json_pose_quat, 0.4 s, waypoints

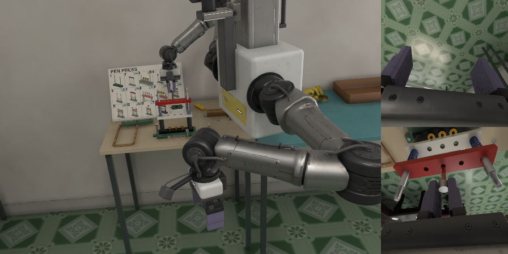R 183 -534 1007, 4 13 -99, -96 27 0, 14. L 340 420 1050, 0 0 -100, 0 -100 0, 94. Base. Camera 545 1091 1628, -23 -86 -45, -95 30 -8
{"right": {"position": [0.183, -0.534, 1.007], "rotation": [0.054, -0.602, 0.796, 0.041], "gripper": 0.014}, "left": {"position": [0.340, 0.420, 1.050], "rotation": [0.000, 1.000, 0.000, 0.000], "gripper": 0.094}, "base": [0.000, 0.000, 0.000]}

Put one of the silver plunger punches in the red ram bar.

{"right": {"position": [0.183, -0.533, 0.998], "rotation": [0.053, -0.602, 0.796, 0.041], "gripper": 0.000}}
